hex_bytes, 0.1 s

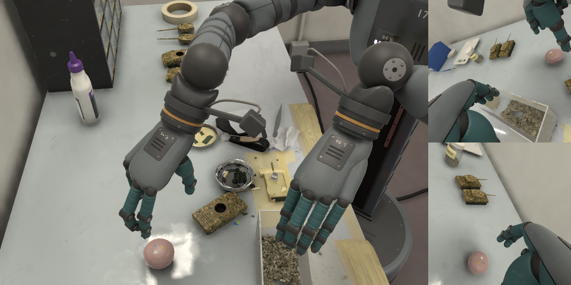R -77 505 357, -1 100 0, -68 0 -73, 83, tips 15 -3 125, 24 96 126, 6 95 125, -10 41 66, -21 40 59. L 129 485 338, 0 100 0, 63 0 78, 96, tips 15 12 123, 21 -106 124, 4 -106 125, -13 -107 122, -28 -104 102. Camera 630, -1 72 70, 100 1 0

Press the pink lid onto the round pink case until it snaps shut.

done
